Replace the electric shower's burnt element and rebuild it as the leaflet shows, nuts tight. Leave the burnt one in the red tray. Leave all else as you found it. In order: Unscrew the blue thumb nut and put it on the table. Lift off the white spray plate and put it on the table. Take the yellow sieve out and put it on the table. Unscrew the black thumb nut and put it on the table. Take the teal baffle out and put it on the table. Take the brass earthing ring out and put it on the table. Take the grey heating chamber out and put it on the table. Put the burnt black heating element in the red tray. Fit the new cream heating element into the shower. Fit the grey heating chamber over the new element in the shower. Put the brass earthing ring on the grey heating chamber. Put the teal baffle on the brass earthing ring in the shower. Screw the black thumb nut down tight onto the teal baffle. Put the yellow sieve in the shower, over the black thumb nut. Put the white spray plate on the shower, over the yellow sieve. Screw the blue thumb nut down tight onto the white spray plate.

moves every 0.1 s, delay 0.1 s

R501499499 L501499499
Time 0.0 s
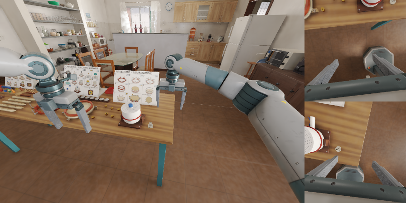C533 R528599383500600500599500485128e588546324 L418589330500600500599500485128e360498271

R501494499
R501485498
R508477491500506501500
R520473481500516501500e524480491
R534477469500528500500e543478483
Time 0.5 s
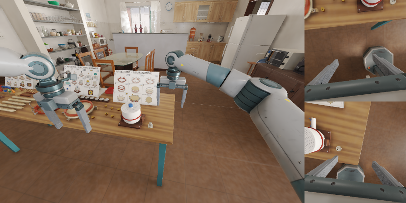C534 R530593381500600500598500479128e591542323 L418589330500600500599500485128e360498271

R545483460500539500500e556483477
R550490454500545500500e561491473
R552495452499549500460
R552497451499550501460
R552498451499550501460
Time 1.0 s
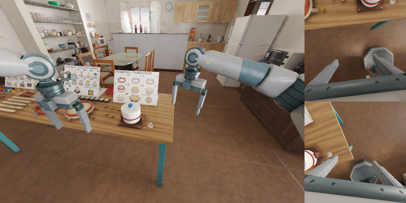C533 R552589361500600501559501419088e616537311 L417589330500600500599500485128e360498272

R553498451499550501460
R553499451498550500460
R553500451498550500487
R552500451498550500500e548498451
R552501451499550500500
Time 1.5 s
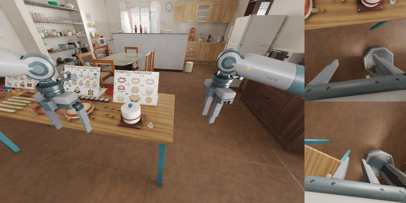C533 R572588343500600501497501400046e639537292 L417589330500600500599500485128e359498272

R552502451499550500500
R552506451499550500500
R552508452499550500500
R551512453499550500500
R549517454499549500500e531512437
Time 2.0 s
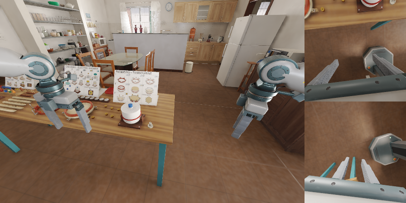C533 R594591323500600501429500429046e657539267 L417589330500600500599500485128e359498272

R541522461499549500500
R530524471499549500500
R518515483500545500500
R508501492500539500500
R502493496500528500500
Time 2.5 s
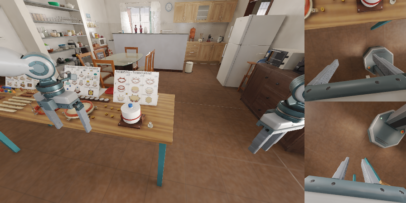C533 R607598312500600500400500491046e664544250 L417588330500600500599500485128e359498272

R500493498
hold
hold
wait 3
R499498499
hold
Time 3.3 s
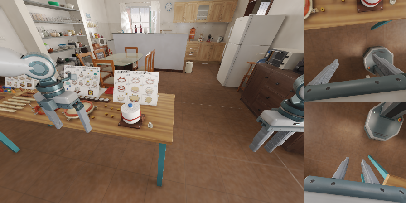C533 R607597312500600500400500504046e664543250 L417589330500600500599500485128e360498272

hold
hold
hold
B502503500
B504509500
B507516500
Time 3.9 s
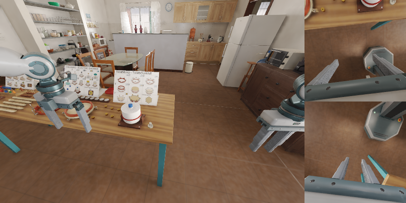C533 R606597312499600500400499504046e663543251 L417588330500600500599500485128e359498273

B510522500
B512527501
B515532501
B517538500
B519543500
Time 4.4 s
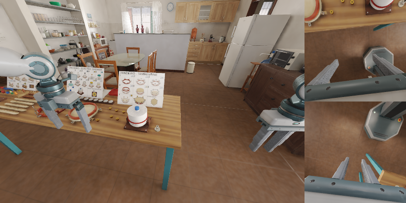C533 R607597312499600500400499504046e664543251 L417588330500600500599500485128e359498273

B521547501
B524551501
R499499499 B525554500
B526557500
B527560501
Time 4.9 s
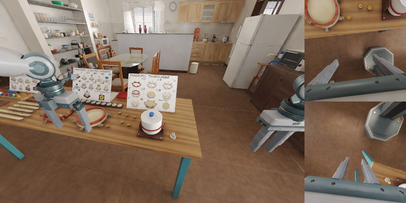C533 R607597312500600500400500504046e664543250 L417588330500600500599500485128e359498272

B528563501
B529564501
B530565501
B530565501
B530565500
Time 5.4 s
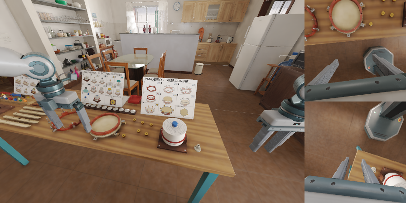C533 R607597312500600500400500504046e664543250 L417589330500600500599500485128e360498272

B529564500
B528562501
B528560501
B527559501
B525556501
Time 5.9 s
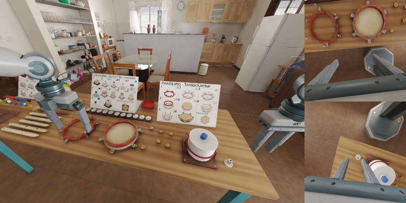C533 R607597311500600500400500504046e664543250 L417589330500600500599500485128e360498272

B523552501
B522548500
B520543500
B518539500
B515534501
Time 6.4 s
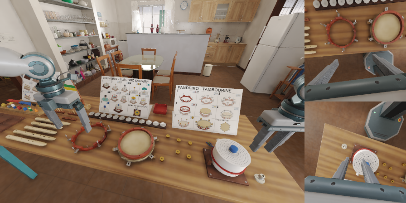C533 R607596311500600500400500504046e666543249 L417589330500600500599500485128e361498271

B513528501
B510522500
B508517500
B505511500
B502505500
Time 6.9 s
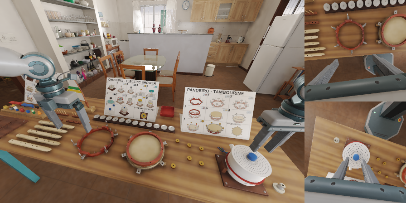C533 R607596311500600500400500504046e665543249 L418589330500600500599500485128e360498271

hold
hold
hold
hold
hold
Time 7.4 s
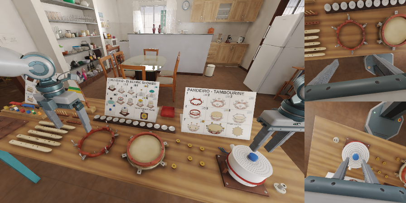C533 R607597312500600500400500504046e664543250 L417588330500600500599500485128e359498272

hold
hold
R500505498500508500493
R500512497500516500500
R500522497500521500500
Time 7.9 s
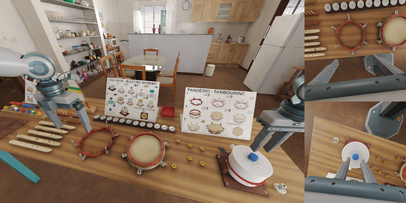C533 R607599311500600500401500515039e665544250 L417588330500600500599500485128e360498272

R499527497500523500500
R499528498500523500500
R499524498500522500500
R500517499500515500500
R500511499
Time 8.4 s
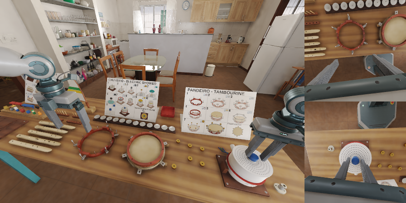C533 R607609311500600500409500542039e665548249 L417588330500600500599500485128e359498272

hold
R500502499
hold
R500500499500500500461
hold
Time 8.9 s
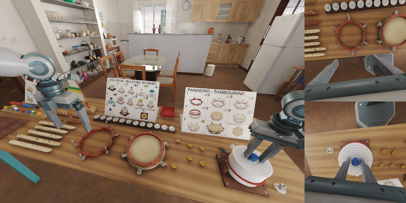C533 R607611311500600500410500544029e665549249 L417589330500600500599500485128e360498272

hold
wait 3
R500499499500493499500
R500499499500482499500
R500499498500464499500e500497501
R501499498500448499500
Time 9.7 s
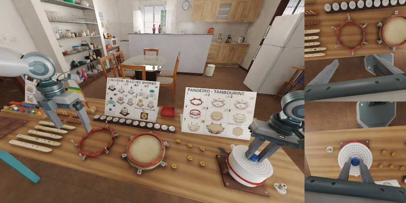C533 R607611311500600500405500533028e665548249 L417589330500600500599500485128e359498272

R501499498500437499500
R501499498500433500500
R501499498500432500500
R501499498500432500500e499500502
R501499498500432500500
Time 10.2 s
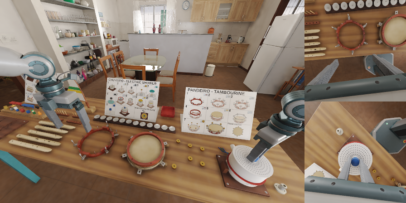C533 R607611311500600500417500444028e665549249 L417588330500600500599500485128e360498272

R501499498500432500500
R501499498500432500500
R501499498500432500500e499500502
R501499498500432499500
R501499499500432499500
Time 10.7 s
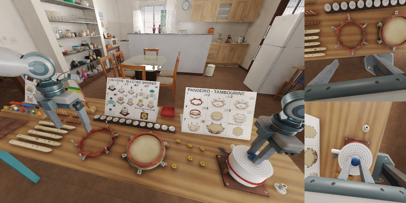C533 R607611311500600500513500401028e665550249 L417589330500600500599500485128e360498272

R501499499500432499500
R501499499500431500500e499500502
R501499499500431500500
R501499499500432500500
R501499499500432500500
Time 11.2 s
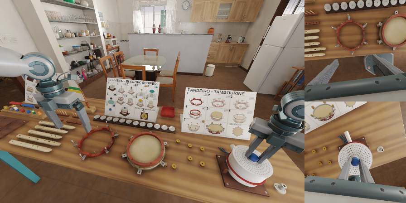C533 R607610311500600500591500459028e665550249 L417588330500600500599500485128e360498272

R501499499500432500500e500500501
R501499499500432500500
R501499499500436500500
R501499499500455500500
R501499499501476500500
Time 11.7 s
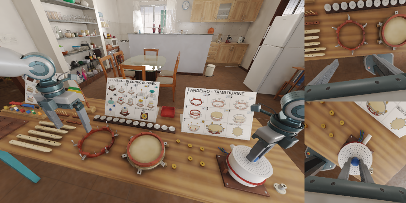C533 R607611311500600500590500545028e665551250 L417589330500600500599500485128e360498272

hold
hold
hold
hold
R501499499500500500510
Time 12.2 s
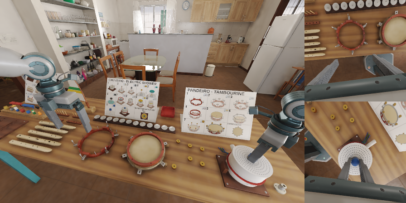C533 R607611311500600500583500556028e665551249 L417589330500600500599500485128e360498272

R501499499500500500509
R500499499
hold
R499499499500513499500
R499499499500535500500
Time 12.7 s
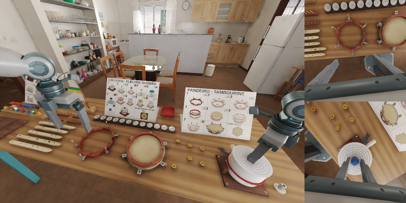C533 R607611311500600500583500556037e665551249 L417589330500600500599500485128e359498272

R499499499500554500500e499497502
R500499499500564500500
R500499499500567500500
R500499499500569500500
R500499499500569500500e500496500
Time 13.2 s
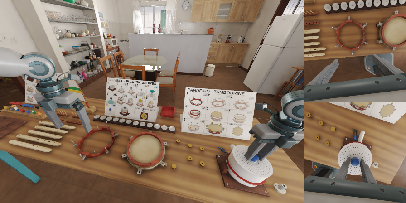C533 R607611311500600500597500477037e665550250 L417589330500600500599500485128e360498272

R500499499500569500500
R499499499500569500500
R499500499500569500500
R500500499501569500500
R500499499501569500500e499498501
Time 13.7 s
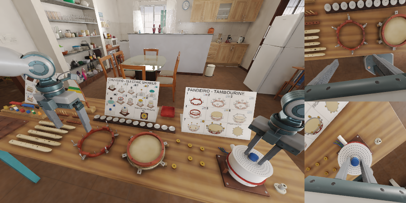C533 R607610311500600500530500405037e665550250 L417588330500600500599500485128e360498272

R500499499501569500500
R500499499500569500500
R500499499500569500500
R500499499500568500500e499497502
R499499499501568500500
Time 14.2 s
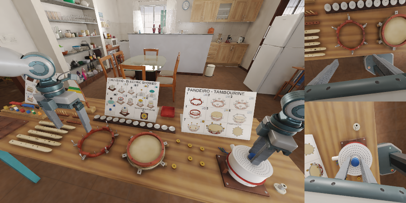C533 R607611311501600500434500425037e665549250 L417589330500600500599500485128e360498272

R499499499501569500500
R500499499501569500500
R500499499500569500500e501497499
R500499499500569500500
R500499499500569500500
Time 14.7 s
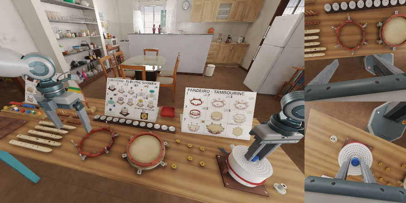C533 R607611311500600500402500518037e665548249 L417589330500600500599500485128e359498272

R500499499500569500500
R500499499500569500500e499498502
R500499499500569500500
R499499500501569500500
R499500499500569500500e500496500
